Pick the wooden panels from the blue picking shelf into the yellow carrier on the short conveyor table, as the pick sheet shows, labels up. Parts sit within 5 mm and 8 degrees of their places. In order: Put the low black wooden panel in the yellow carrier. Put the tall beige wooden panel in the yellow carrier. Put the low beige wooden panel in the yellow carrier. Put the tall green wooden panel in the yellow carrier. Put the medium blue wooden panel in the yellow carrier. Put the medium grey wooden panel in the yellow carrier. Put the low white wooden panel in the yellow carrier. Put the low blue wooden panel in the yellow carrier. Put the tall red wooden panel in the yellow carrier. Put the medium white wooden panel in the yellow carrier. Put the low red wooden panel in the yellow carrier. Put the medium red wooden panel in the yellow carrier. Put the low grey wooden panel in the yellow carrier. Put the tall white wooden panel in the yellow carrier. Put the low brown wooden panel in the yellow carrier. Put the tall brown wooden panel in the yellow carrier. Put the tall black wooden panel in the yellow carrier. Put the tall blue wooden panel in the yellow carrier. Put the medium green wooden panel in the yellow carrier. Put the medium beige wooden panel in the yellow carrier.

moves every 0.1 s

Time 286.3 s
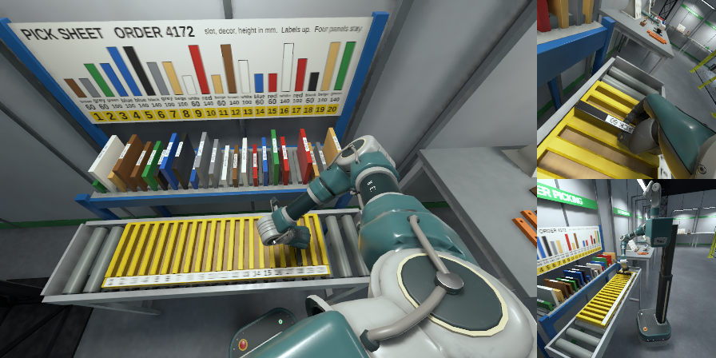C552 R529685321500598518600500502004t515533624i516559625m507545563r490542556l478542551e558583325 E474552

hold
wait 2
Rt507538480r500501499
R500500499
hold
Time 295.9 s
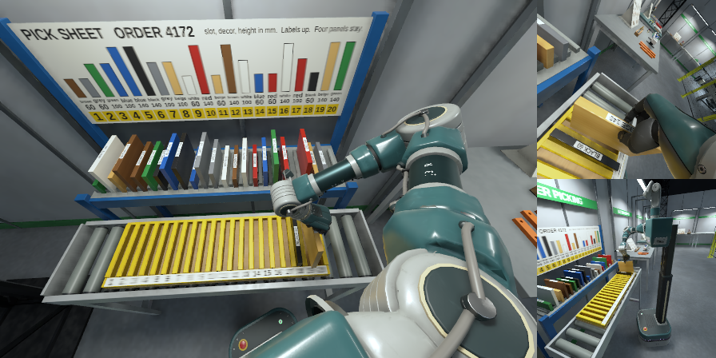C552 R538651319500600500600500505003t515535624i516561625m507545563r490542556l478542551e580561322 E474552

hold
hold
hold
hold
R500504499500501501500
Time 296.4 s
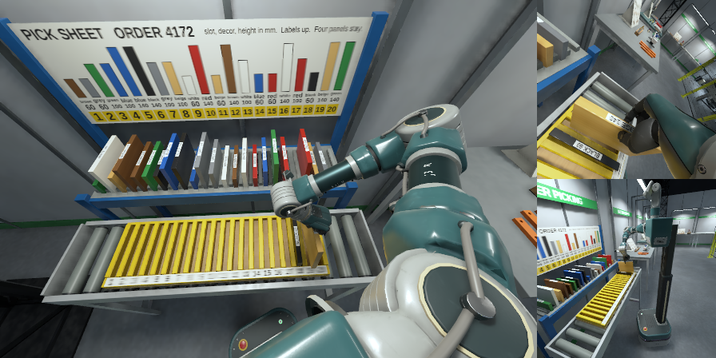C552 R538652318500600500600500505003t515535624i516561625m507545563r490542556l478542551e580562322 E474552

R501509500500502501500
R501513500
R500513499
R499513498
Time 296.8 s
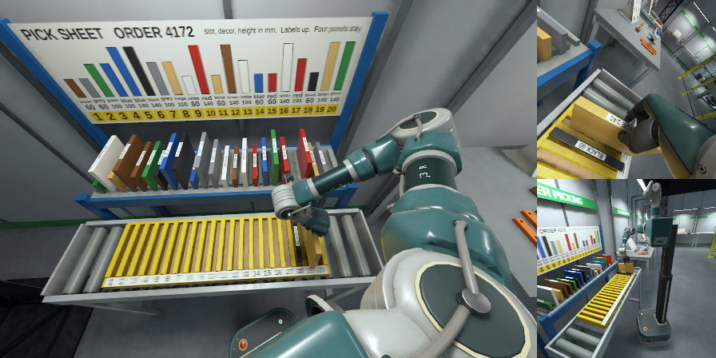C552 R539657319499600500600501503003t515535624i516561625m507545563r490542556l478542551e579564322 E474552

R500512500
R500510505
R499507511
R498504514
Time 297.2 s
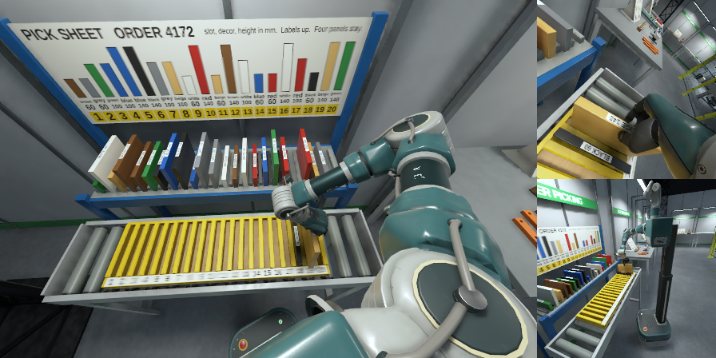C552 R539662322499600500600501503003t515535624i516561625m507545563r490542556l478542551e577566323 E474552

R498503514e496496503
R499502506501500500500
R500503497503500500500
R500506490504500500500
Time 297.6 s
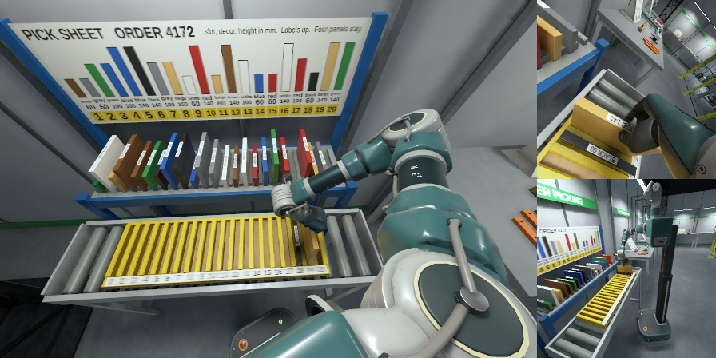C552 R539663324499600502600501503003t514535624i516561625m507545563r490542556l478542551e576565324 E474552

R500508487505500500500
R500505490
hold
hold
hold
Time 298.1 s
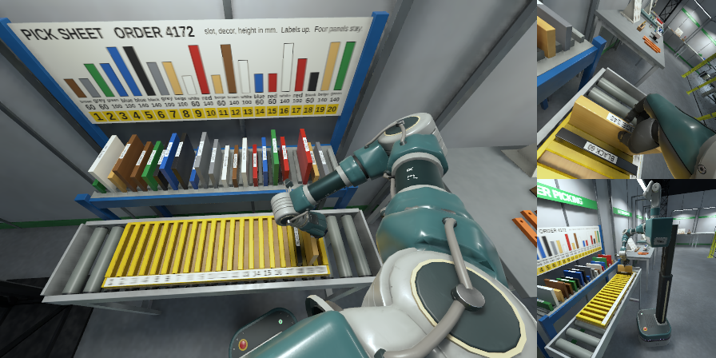C552 R539665321499600505600501503003t515535624i516561625m507545563r490542556l478542551e575568324 E474552

R500500498t503519493i503480492
Rt499500500i500499500
Rt500499500i500501500
Rt500499500i500502500
Rt500499500i500502500
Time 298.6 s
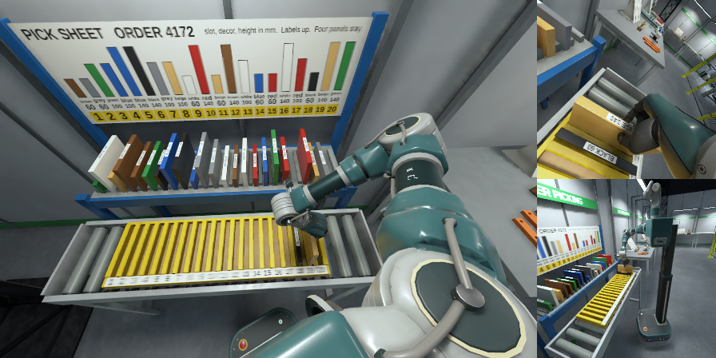C552 R539665321499600505600501503007t515532624i516564625m507545563r490542556l478542551e575568324 E474552

Rt500498500i500502500
Rt500493500i500505500m500499504r500500503l500499503
Ri499504500m500498507r500499503
Rt500496500i499502500m499499508r500498507l501498506
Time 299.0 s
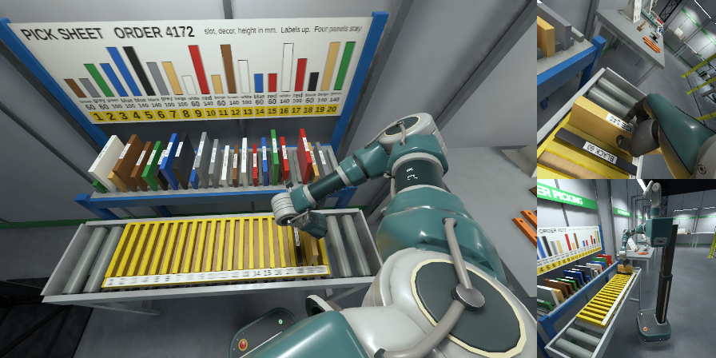C552 R539665321499600505600501503015t515526624i516568625m507544567r490542558l478541553e575568324 E474552

Rm499499507l501499503
Rm500500502
Rm500500502r500500502l500500502
R499492499m500500502r500500502
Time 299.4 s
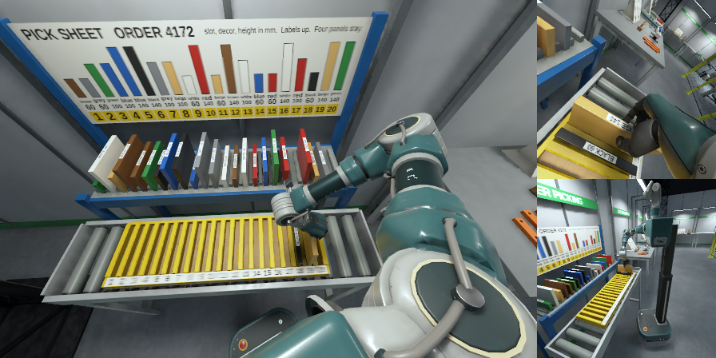C552 R539665321499600505600501503015t515526624i515568625m506543572r490540563l478539557e575568324 E474552

R499478499r500500502
R502470505504500500500r500500502l500500502
R506473514511500501500m500501501
R510481523517500501500l501500501
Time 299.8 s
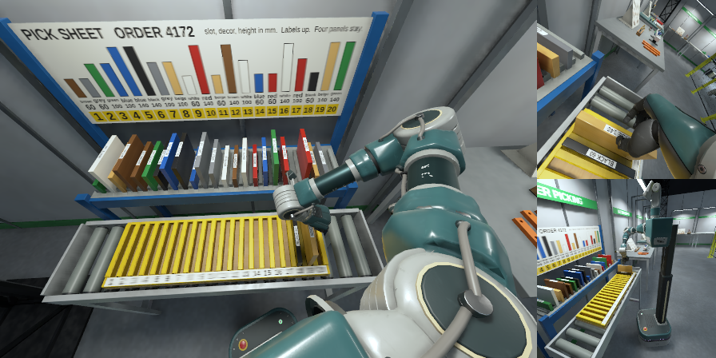C552 R540655326498599515600501503015t515526624i515568625m506543574r490540566l478539559e580563322 E474552

R512488528519499501500l501500501
R512493529520499501500
R511495529520500501500
R511495529521500501500
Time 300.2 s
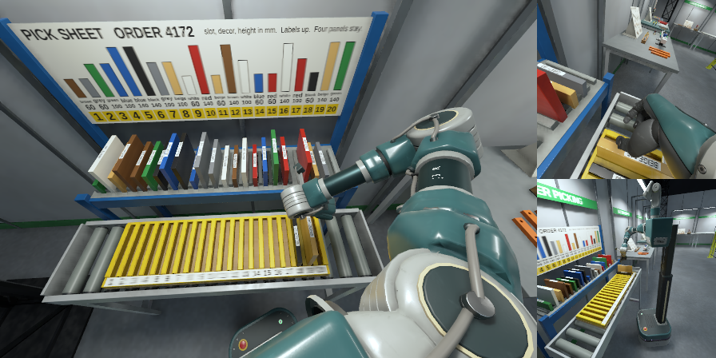C552 R545652339497591541600502504015t515526624i515568625m506544574r490540566l479539560e584562319 E474552

R512495529521500501500
R512495530521499501500
R511497533520499501500e500502499
R509499533518500501500
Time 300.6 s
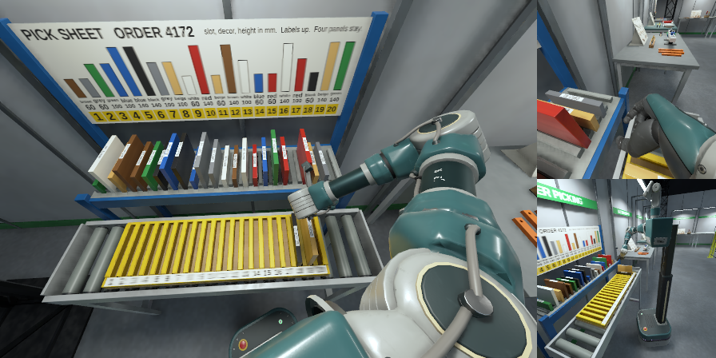C552 R550650353495576565600502505015t515526624i515568625m506544574r490540566l479539560e586562318 E474552

R505502532515500501500
R502505527510500500500
R500506523506500500500
R499505518503500500500
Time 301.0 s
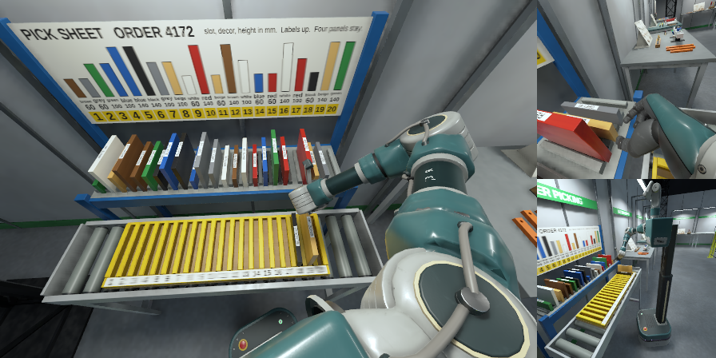C552 R551651365495567574600502505015t515526624i515568625m506544574r490540566l479539560e583564319 E474552

R498504514
R498503512
R499502511
R499502509
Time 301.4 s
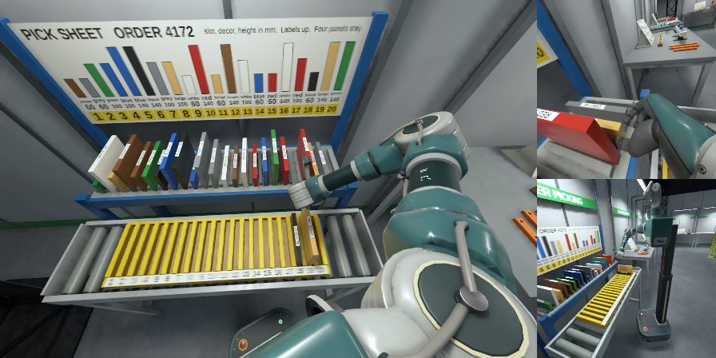C552 R550653370495567574600502505015t515526624i515568625m506544574r490540566l479539560e581565320 E474552

R499501507
R499501504
hold
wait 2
Rt500505500i500495500
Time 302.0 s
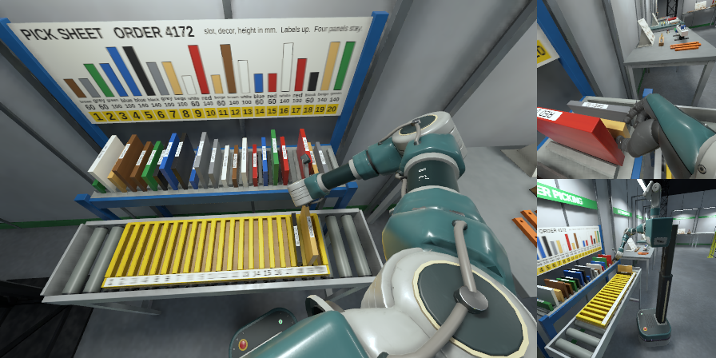C552 R550654372495567574600502505015t515526624i515568625m506544574r490540566l479539560e580565321 E474552

hold
Rt500505500i500495500
Rt500503499i500496499
Rt501515495i502484495m500500498r500500498l500500498
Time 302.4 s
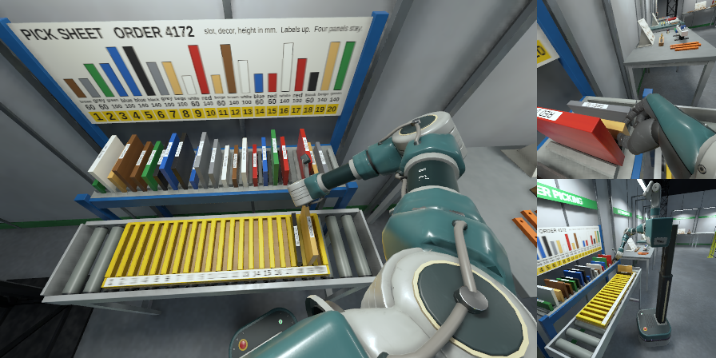C552 R550654372495567574600502505007t515531624i515563625m506544574r490540566l479539560e580565321 E474552

Rt503525490i505475489m500500497r500500497
Rt503529488i505472487m500500497l501500497
R500498498m500500497r500500497
Rm500500497r500500497l501501498
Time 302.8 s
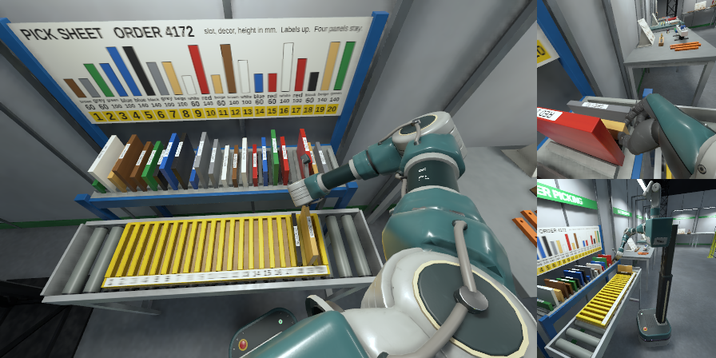C552 R550653372495567574600502505003t515534624i517560625m506544571r490540563l479539557e580565321 E474552

Rt503526489i504475489m500500497l500500498
R499499494499500500500t503523490i503477490m500500497r500500497l500500498
R500499486498500500500t503521492i503480492m500500497l500500498
R501498477494500500500t503518494i503482494m500500497r500501497l500501498
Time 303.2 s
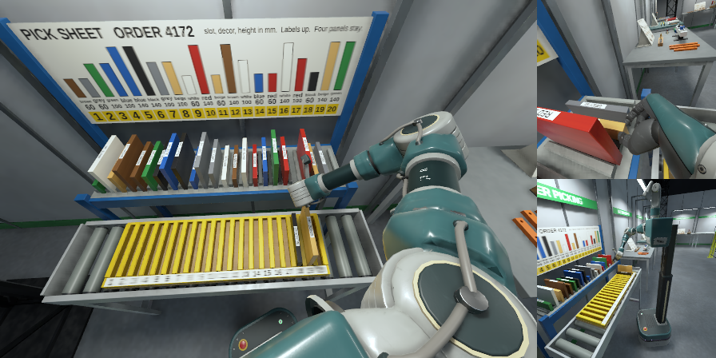C552 R550653370495568573600502505004t515534623i515561625m507544567r490540560l479540554e581565320 E474552

R501498470489500499500t503516494i503484494m500500497l500501498
R501498467485500499500t502514495i502485494m500500497r500501498l500501498
R501498465483500499500t502512496i502487495m500501498r500501498l500501498e516497489
R501498467483500499500i502488496m500501498e516497489
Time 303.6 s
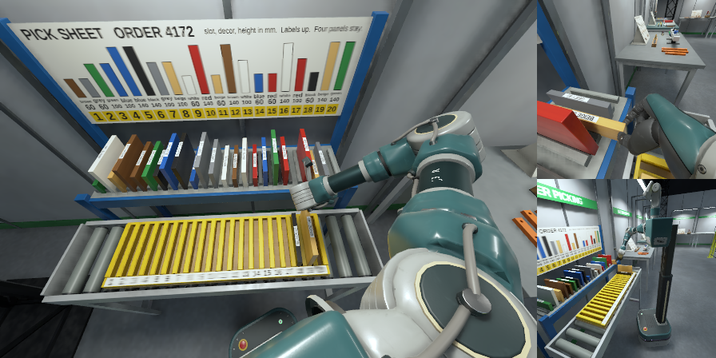C552 R551653357496581559600502505004t515533623i516561625m507544564r490541557l478541552e586563317 E474552

R501498470484499499500t502517494i503483494m500501499r500501499e512494492
R501499476487499500500t503521492i504480492r500502499e508495494
R501499481490500500500t502522492i503479492
R500499487494500500500
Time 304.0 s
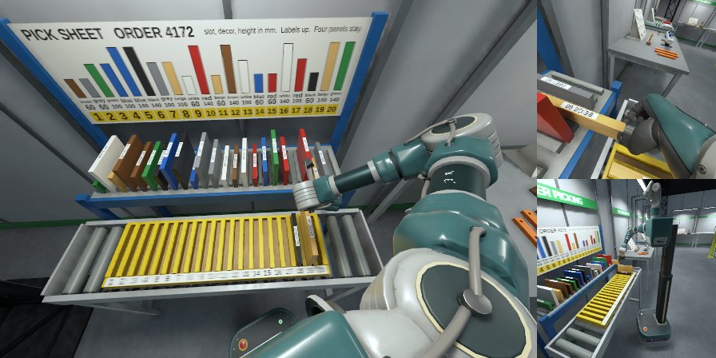C552 R552654347496590543600502506005t516533623i517560625m507545563r490543556l478542551e590562315 E474552

R499499493497500500500
hold
Rt502519493i503482493
Rt502517494i503484494
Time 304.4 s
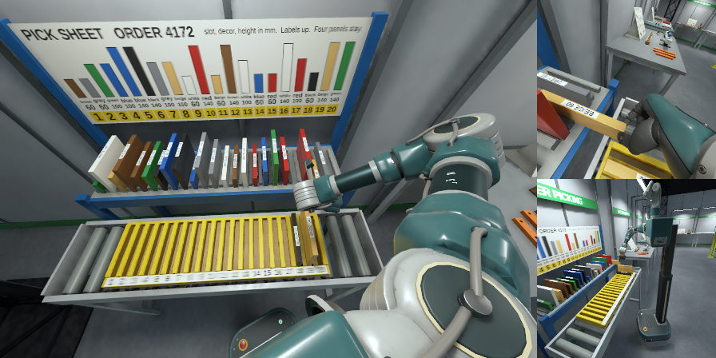C552 R552654345496591540600502506004t516534624i515561625m507545562r490543556l478542551e590561315 E474552

Rt502515495i503485495
hold
R500500499t501514495i502486495
R500500500
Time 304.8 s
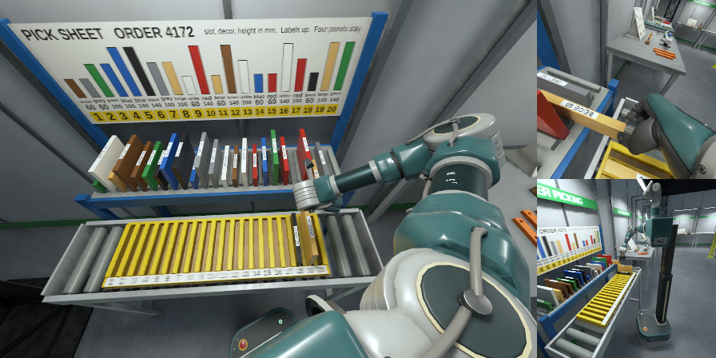C552 R552654345496591540600502506005t516533624i516561625m507545562r490543556l478542551e590561315 E474552

Rt501514496
Rt502516495i503484495
Rt502518494i503483494
hold
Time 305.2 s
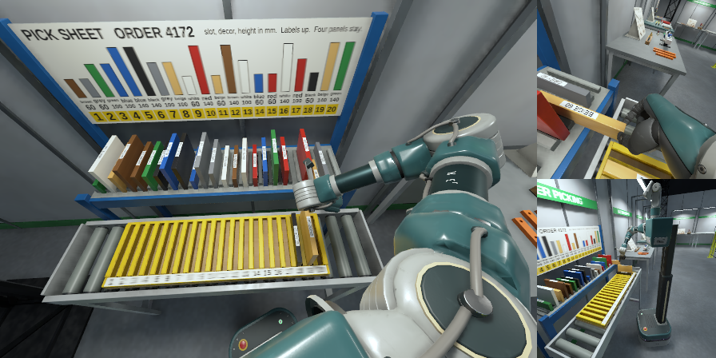C552 R552654346496591540600502506005t516533624i516561625m507545562r490543556l478542551e591561315 E474552

Rt501513496i501487496
Rt501505499i501496499
Rt500499500i500501500
Rt500499500
Rt500498500i500502500
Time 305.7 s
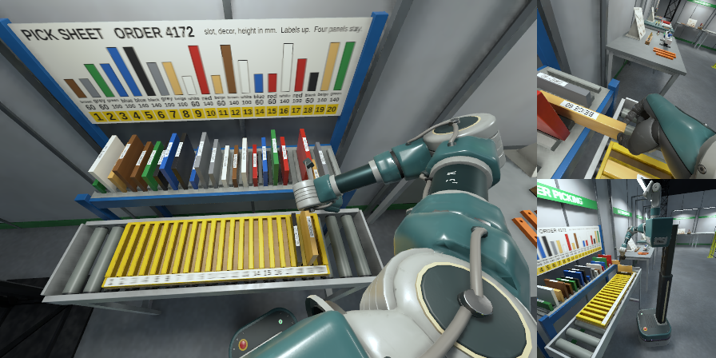C552 R552654346496591540600502506007t515531624i516562625m507545562r490543556l478542551e591561315 E474552

Rt500498500i500502500
Rt500497500i500503500
Rm500500501
Rt500497500i500502500m500499505r500499502l500499501
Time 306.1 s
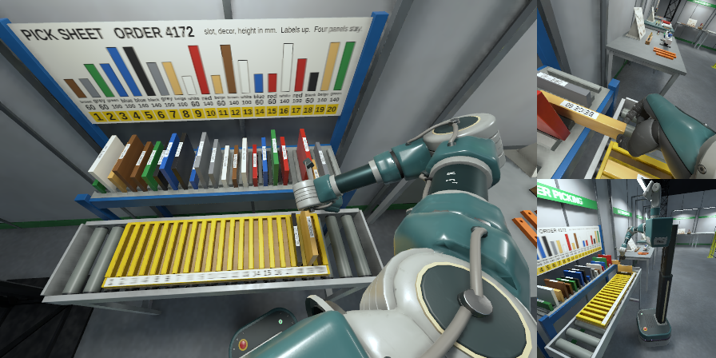C552 R552654346496591540600502506012t515528624i516565625m507545563r490543556l478542551e590561315 E474552

Ri499502500m500499506r500498506l501498505
Rm500500506r500498504l500498504
Rm500501504r500499507
R499499501m499501503r500499505l501499503
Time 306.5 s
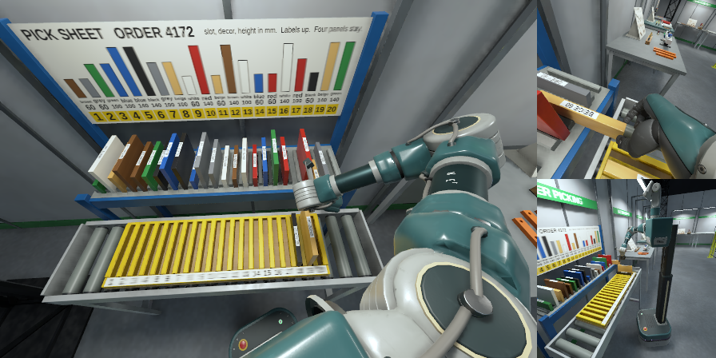C552 R552654346496591540600502506014t515527624i515567625m507545570r490541562l478539555e590561314 E474552

R499500511495500499500l501499503
R498500524491500499500m500500502
R497500536489500499500m500500502r500500501l500500502
R497500540490500500500
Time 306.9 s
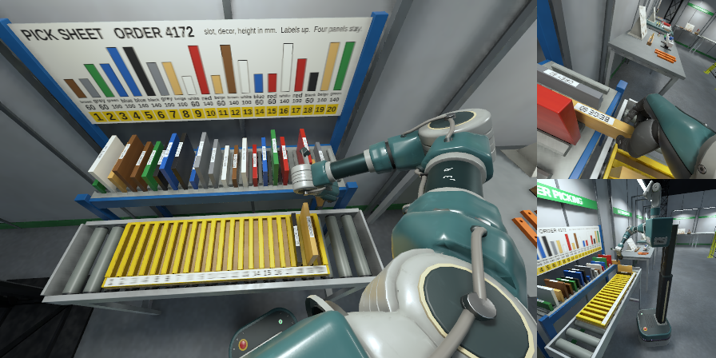C552 R551654356497596529600502505014t515527624i515567625m506545572r490540565l479538558e588560317 E474552

R497500537493500500500
R498499532496500500500m500499501
R498499524497500499500
R498499517m500499501l500500501
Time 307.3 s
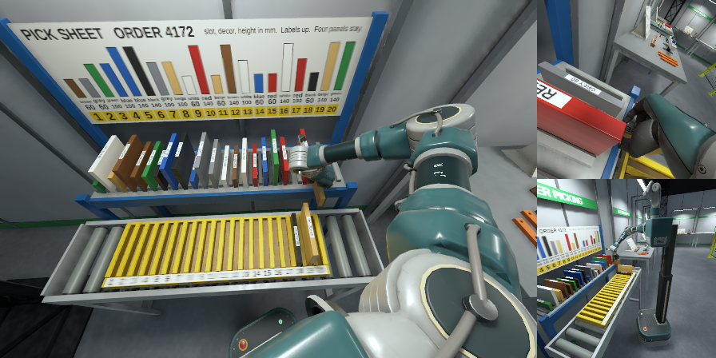C552 R550654368497597523600502505014t515527624i515567625m506544573r490540566l479539559e583560320 E474552

R499499508m500500501
Rm500500501
R500499498
hold
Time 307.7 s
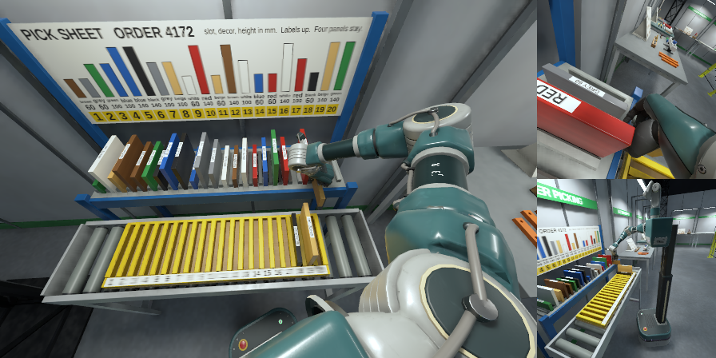C552 R550654370497597523600502505014t515527624i515567625m506544574r490540566l478539560e582560321 E474552

hold
Rt500504500i500495500
hold
Ri500495500
Rt500503500i501495500
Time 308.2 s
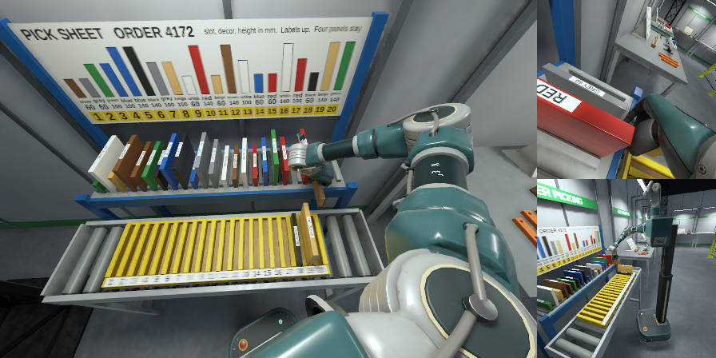C552 R550654370497597523600502505008t515530624i515563625m506544574r490540566l478539560e582560321 E474552

Rt500503500i501495500
Rt500501500i500497500
Rt501513496i502486495m500500499r500500499l500501499
Rt503527489i505473487m500500497r500500497l501500497
Rt505538481i508464479
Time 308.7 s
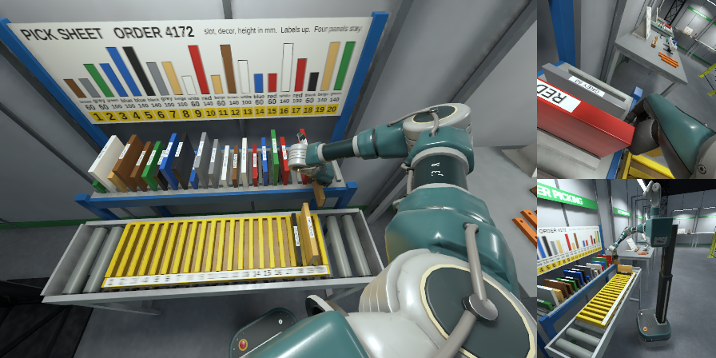C552 R550654370497597523600502505004t515532624i516559625m506544572r490540564l479539558e581560321 E474552

Rm500500497r500500497l501501497
R500492497t505537481i508464479m500500497r500500497l501501497
R500480495m500500497
R500473485499500500500m500500497r500500497l500500498e514487492
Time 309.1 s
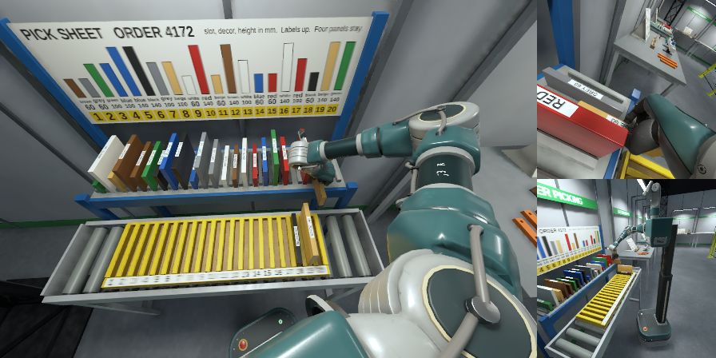C552 R550650368497597523600502505004t516533624i516559625m506544569r491540561l480540555e583559320 E474552

R501475469498500500500e517488489
R502483454497500500500m500500497r499500497l500500498
R503490446497500499500
R502496442497500499500
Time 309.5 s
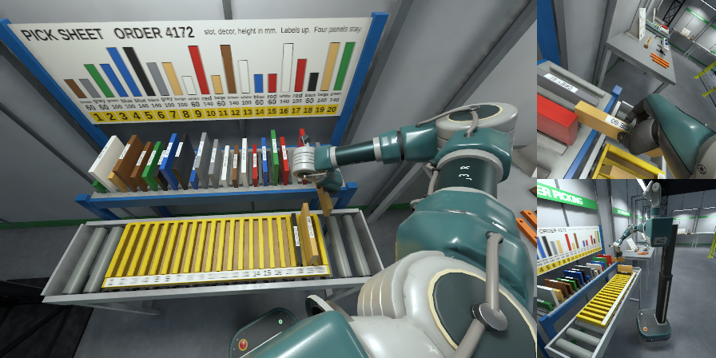C552 R552644350498598519600501506004t516533624i516559625m507544566r490540558l479540553e591556315 E474552

R501498441496500499500m500500497r500501499l500501499
R490497449496500499500
R473496462495500500500e486502512
R456497480496500500500m500501499r500501499l500501499e466502527
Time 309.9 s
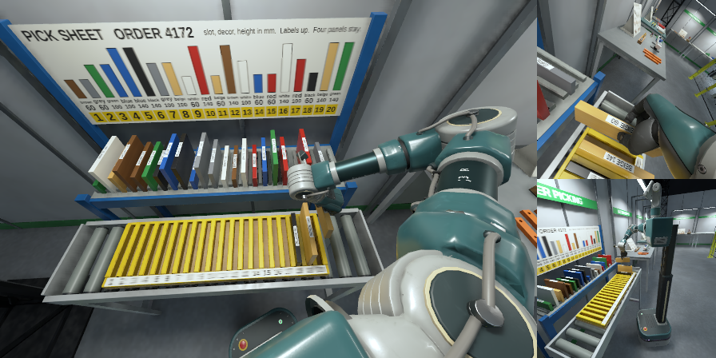C552 R545643332498599514600501506004t516533624i516559625m507544563r490541557l478541552e591557314 E474552

R447499496e453502533
R443503503e447508531
R443508500r500502499e446513526
R445515492e445517521
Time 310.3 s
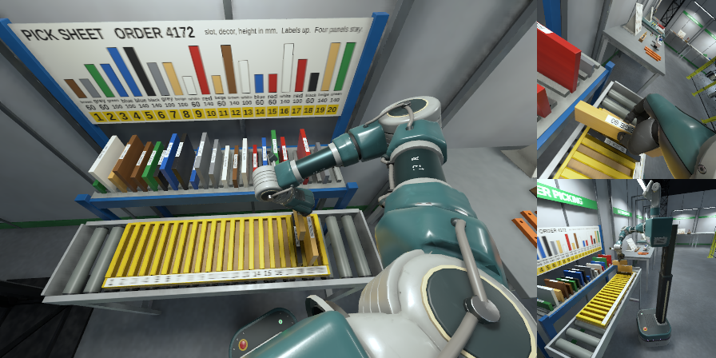C552 R524645332499599512600500505004t516533624i516559625m507545563r490542556l478542551e571560326 E474552

R447519487500500500500e444518517
R448520485e445522511
R448521484e446523506
R448521484
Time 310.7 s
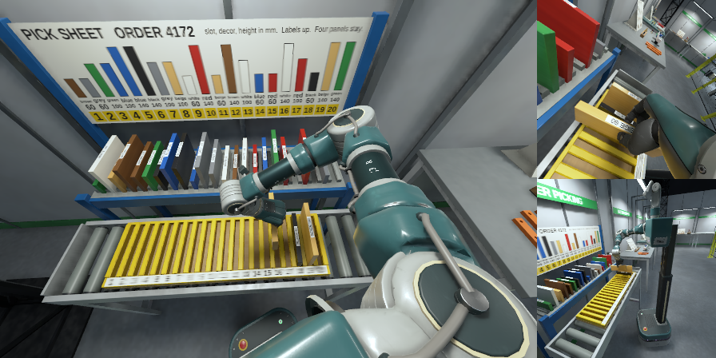C552 R503654326499599512600500505004t516533624i516559625m507545563r490543556l478542551e548569331 E474552

R448521484
R448521484
R448521485501500500500
R449520485
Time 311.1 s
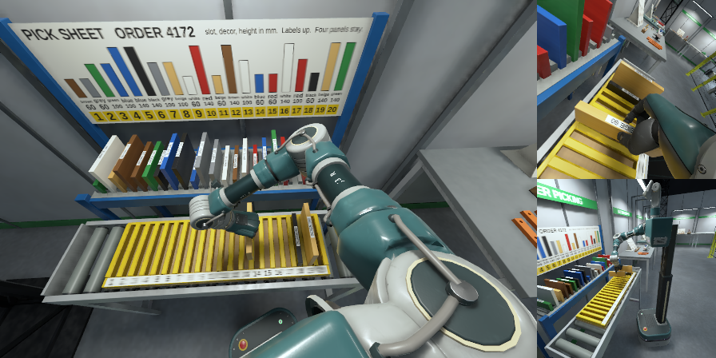C552 R482663320500599512600499505004t516533624i516559625m507545563r490543556l478542551e527578329 E474552

R451519485
R455517487
R461515489
R469512491
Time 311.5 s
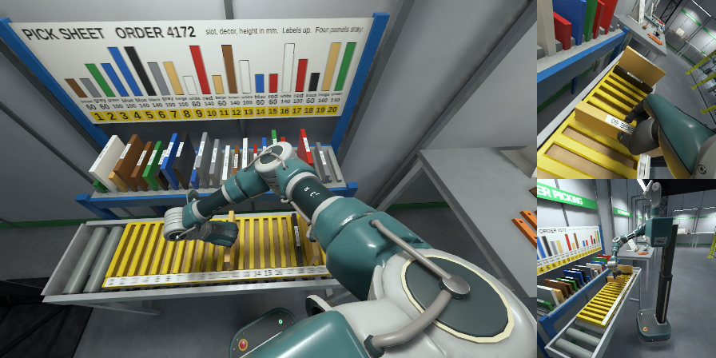C552 R465670316500599512600499505004t516533624i516559625m507545563r490543556l478542551e509585322 E474552

R477509492
R485506495
R493502497
hold
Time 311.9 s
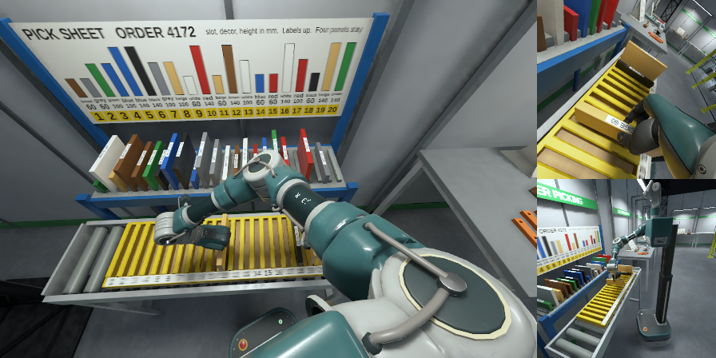C552 R460673314500599512600500505004t516533624i516559625m507545563r490543556l478542551e503588318 E474552

hold
hold
R501503500
R501507500
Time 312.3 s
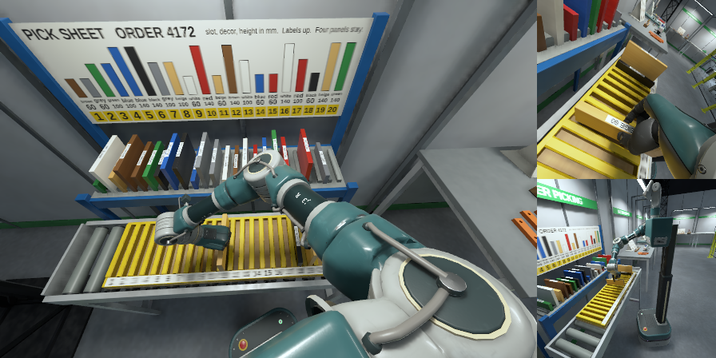C552 R460673315500599512600500505004t516533624i516559625m507545563r490543556l478542551e503588318 E474552

R502511500
R501512499
R500513499
R499513500
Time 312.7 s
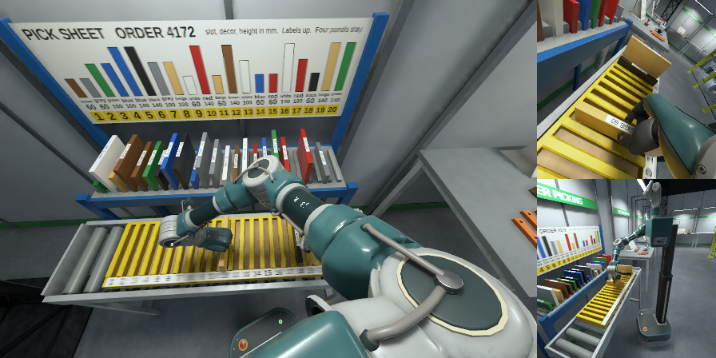C552 R460679315500599512600500505004t516533624i516559625m507545563r490543556l478542551e503590316 E474552

R499511503
R499508508
R499505510
R500503510
